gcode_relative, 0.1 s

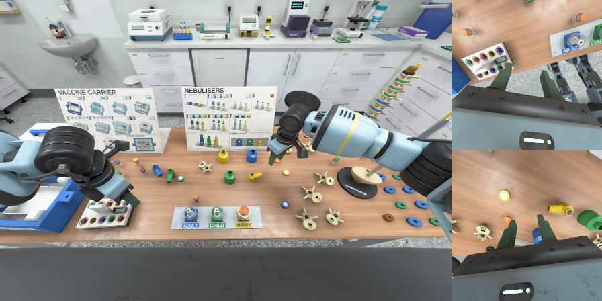R 535 -205 93, 0 2 -100, -58 82 1, 43. L 343 285 172, 0 -1 -100, -48 -88 1, 59. Base. Head 0 50. Camera 169 0 592, 64 0 -77, 0 -100 0

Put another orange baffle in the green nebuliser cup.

T1 G91 G1 X15.0 Y-10.7 Z-7.7 A0.1 B-0.1 C-1.1 S42.8
